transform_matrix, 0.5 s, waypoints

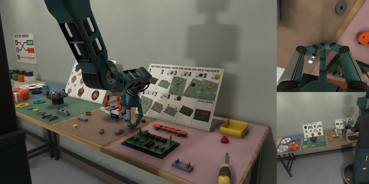R 479 151 23, 0 0 -100, -1 -100 0, 9, tips 0 -12 152, 13 7 152, -10 6 152. Base. Camera -202 -520 414, 72 66 -24, 67 -74 -2
matrix: 1.000 -0.013 0.001 0.479 -0.013 -1.000 -0.002 0.151 0.001 0.002 -1.000 0.023; gripper: 0.009; thumb: 0.000 -0.012 0.152; index: 0.013 0.007 0.152; middle: -0.010 0.006 0.152
base: 0.000 0.000 0.000

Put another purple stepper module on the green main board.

matrix: 1.000 -0.004 0.011 0.479 -0.004 -1.000 -0.003 0.150 0.011 0.003 -1.000 0.047; gripper: 0.000; thumb: 0.000 -0.005 0.148; index: 0.002 0.002 0.147; middle: 0.000 -0.001 0.146
